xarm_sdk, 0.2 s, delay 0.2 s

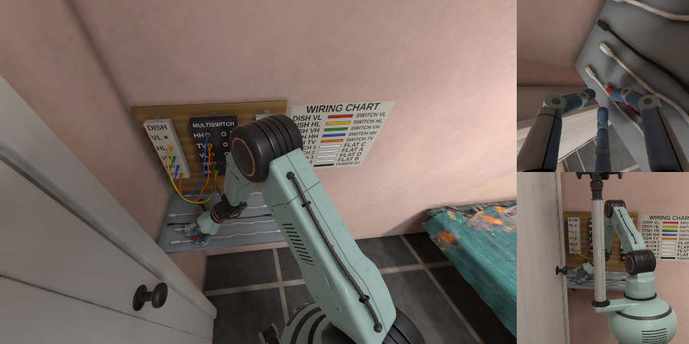R 454 275 875, 14 71 -69, -16 -67 -72, 26, tips 0 -21 147, 18 10 146, -18 10 146. Base. Head -25 43. Camera 47 175 1544, 66 -31 -69, -42 -91 0
arm.set_servo_cartesian([454.1, 274.7, 875.5, -133.7, 0.9, -12.3])
arm.set_gripper_position(155)
arm.move_thumb(0.0, -21.1, 146.7)
arm.move_index(18.3, 10.4, 146.4)
arm.move_middle(-17.9, 10.1, 146.2)
base.move(0.0, 0.0, 0.0)
head.move(-24.9, 43.5)

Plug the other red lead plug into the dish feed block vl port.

arm.set_servo_cartesian([465.4, 270.5, 873.9, -134.8, -0.6, -11.2])
arm.set_gripper_position(153)
arm.move_thumb(0.0, -20.8, 146.4)
arm.move_index(18.1, 10.3, 146.3)
arm.move_middle(-18.1, 10.1, 146.1)
